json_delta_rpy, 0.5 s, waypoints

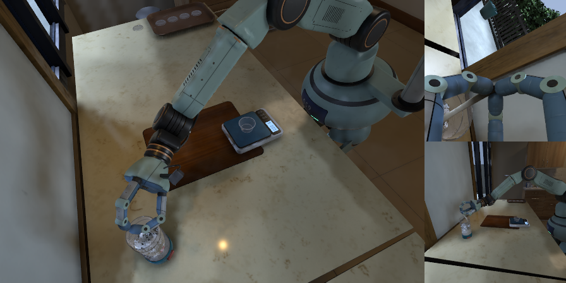R 738 297 203, 63 76 -15, 73 -51 46, 5, tips 0 -12 132, 8 4 131, -10 6 131. Camera 606 503 659, -17 -58 -79, -92 38 -8

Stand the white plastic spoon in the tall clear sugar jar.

{"arm": {"position": {"x": 1.8, "y": -0.3, "z": -23.0}, "rotation": {"roll": -9.9, "pitch": 8.1, "yaw": -0.7}, "grip": 0.02, "thumb": {"thumb_x": 0.0, "thumb_y": 0.9, "thumb_z": -0.9}, "index": {"index_x": -0.7, "index_y": -0.4, "index_z": -0.1}, "middle": {"middle_x": 1.0, "middle_y": -1.0, "middle_z": -1.0}}}
